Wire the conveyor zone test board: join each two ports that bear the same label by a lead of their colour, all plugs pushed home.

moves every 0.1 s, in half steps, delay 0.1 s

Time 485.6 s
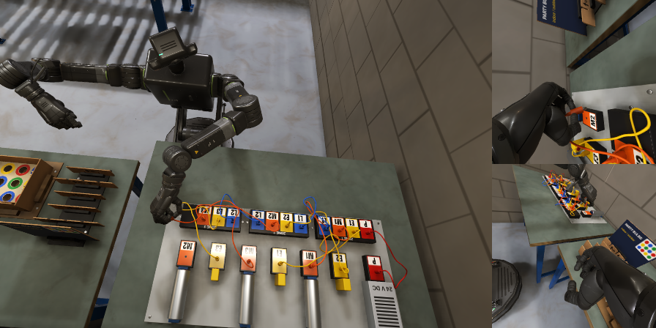C562 R351690390519597517566500425012t517528606i517566608m506543574r490540566l479539559e300689456 L452699299537578450581499558001t517465606i519443609m506455562r490458556l478458551e511662391

L534502423467500477500e470514485
L533506425467500477500
L531508428469500478500
L526518439477500484500
L522520455485500490500
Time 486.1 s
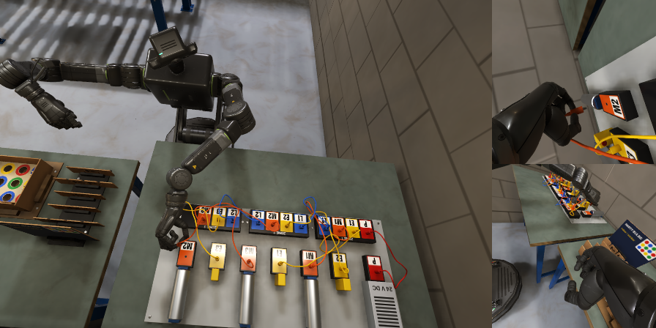C562 R351690390519597517566500425012t517528606i517566608m506543574r490540566l479539559e300689456 L461700278551553432581498559001t517465606i519443609m506455562r490458556l478458551e504667387

L514516476491500496500
L507510490
hold
hold
hold
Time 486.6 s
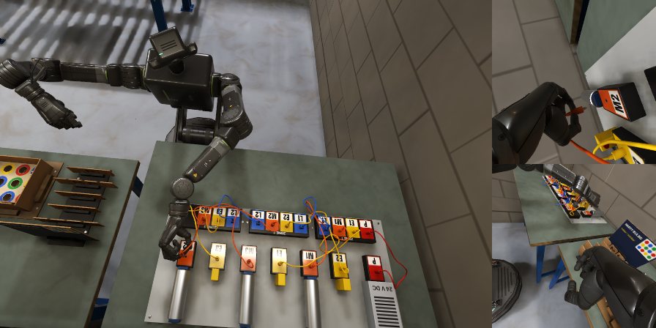C562 R351690390519597517566500425012t517528606i517566608m506543574r490540566l479539559e300689456 L463704272553547429581499559001t517465606i519443609m506455562r490458556l478458551e502671384

L503526504
L502550505
L503556504
L503536504e498514495
L503522504e495506497
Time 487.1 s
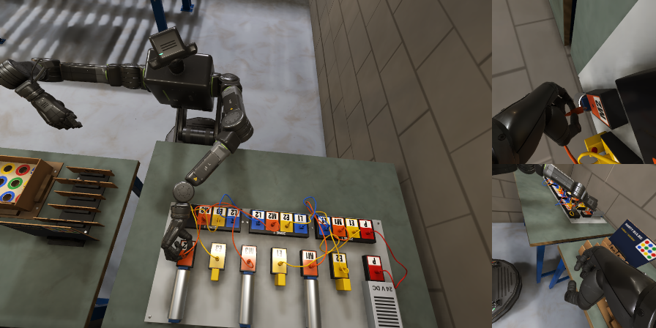C562 R351690390519597517566500425012t517528606i517566608m506543574r490540566l479539559e300689456 L463713273552548429581499559001t517465606i519443609m506455562r490458556l478458551e503675383

L501512503
L501508503
L501506503
hold
L501504503
